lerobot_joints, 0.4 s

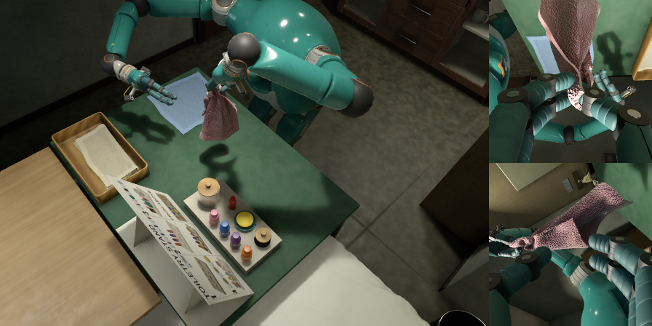R joints 100 71 -74 92 1 62 -73, 499 -50 210, -27 96 -6, -40 -17 -90, 37, tips 0 -28 145, 12 26 146, -12 27 147. L joints 145 80 -80 93 -37 93 44, 443 141 354, -14 -49 -86, 98 -21 -3, 0, tips 0 9 146, 12 -4 146, -12 -4 147. Torso joints 357. Base. Camera 942 719 1057, -43 -40 -81, -73 68 5
{"right_j1.pos": 99.7, "right_j2.pos": 71.4, "right_j3.pos": -74.0, "right_j4.pos": 92.1, "right_j5.pos": 1.2, "right_j6.pos": 61.7, "right_j7.pos": -73.0, "right_grip.pos": 29, "right_thumb_x.pos": 0.0, "right_thumb_y.pos": -27.6, "right_thumb_z.pos": 145.3, "right_index_x.pos": 11.5, "right_index_y.pos": 25.8, "right_index_z.pos": 146.3, "right_middle_x.pos": -11.5, "right_middle_y.pos": 26.7, "right_middle_z.pos": 147.1, "left_j1.pos": 145.4, "left_j2.pos": 79.7, "left_j3.pos": -80.4, "left_j4.pos": 93.2, "left_j5.pos": -36.8, "left_j6.pos": 92.5, "left_j7.pos": 43.7, "left_grip.pos": 0, "left_thumb_x.pos": 0.0, "left_thumb_y.pos": 9.2, "left_thumb_z.pos": 146.0, "left_index_x.pos": 11.5, "left_index_y.pos": -3.5, "left_index_z.pos": 146.1, "left_middle_x.pos": -11.5, "left_middle_y.pos": -4.1, "left_middle_z.pos": 147.3, "t1.pos": 356.8, "forward.pos": 0.0, "left.pos": 0.0, "turn_left.pos": 0.0}

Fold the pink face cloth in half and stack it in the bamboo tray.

{"right_j1.pos": 104.7, "right_j2.pos": 69.6, "right_j3.pos": -78.6, "right_j4.pos": 91.5, "right_j5.pos": 1.0, "right_j6.pos": 63.6, "right_j7.pos": -55.9, "right_grip.pos": 29, "right_thumb_x.pos": 0.0, "right_thumb_y.pos": -28.3, "right_thumb_z.pos": 145.2, "right_index_x.pos": 11.5, "right_index_y.pos": 26.2, "right_index_z.pos": 146.2, "right_middle_x.pos": -11.5, "right_middle_y.pos": 26.6, "right_middle_z.pos": 147.2, "left_j1.pos": 144.3, "left_j2.pos": 78.5, "left_j3.pos": -78.9, "left_j4.pos": 92.0, "left_j5.pos": -36.3, "left_j6.pos": 95.9, "left_j7.pos": 36.7, "left_grip.pos": 0, "left_thumb_x.pos": 0.0, "left_thumb_y.pos": -13.9, "left_thumb_z.pos": 132.9, "left_index_x.pos": 11.5, "left_index_y.pos": 13.0, "left_index_z.pos": 137.7, "left_middle_x.pos": -11.5, "left_middle_y.pos": 15.3, "left_middle_z.pos": 137.3, "t1.pos": 356.8, "forward.pos": 0.0, "left.pos": 0.0, "turn_left.pos": 0.0}
